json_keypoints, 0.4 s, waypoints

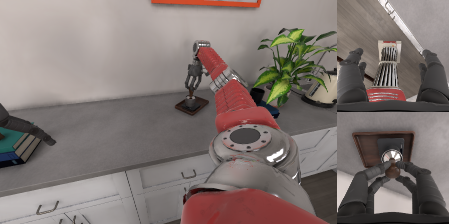R 361 -837 1055, 13 -2 -99, 17 99 0, 9, tips 20 -11 143, 18 14 144, -18 13 144, -18 -13 145. L 468 -58 1157, 0 0 -100, 0 -100 0, 126, tips 18 74 147, 18 -74 147, -18 -74 147, -18 74 147. Camera 73 -77 1406, 43 -71 -56, -86 -52 0
{"right": {"points": [345.3, -834.9, 1173.7, 358.8, -851.6, 1054.8, 363.7, -823.4, 1054.8], "thumb": [19.8, -10.9, 143.3], "index": [18.4, 13.8, 144.4], "middle": [-18.4, 12.7, 144.4], "ring": [-18.4, -13.5, 144.7]}, "left": {"points": [468.0, -58.3, 1277.2, 467.8, -131.4, 1157.2, 467.8, 14.7, 1157.3], "thumb": [18.4, 74.0, 146.6], "index": [18.4, -74.0, 146.6], "middle": [-18.4, -74.0, 146.6], "ring": [-18.4, 74.1, 146.5]}}

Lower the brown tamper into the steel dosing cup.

{"right": {"points": [344.6, -834.4, 1140.8, 358.9, -846.9, 1021.9, 362.3, -827.2, 1021.9], "thumb": [16.8, 10.1, 132.3], "index": [20.4, -26.2, 116.4], "middle": [-16.4, -25.4, 116.4], "ring": [-16.4, 26.5, 115.7]}, "left": {"points": [468.0, -57.8, 1277.2, 467.9, -130.9, 1157.2, 467.8, 15.2, 1157.2]}}
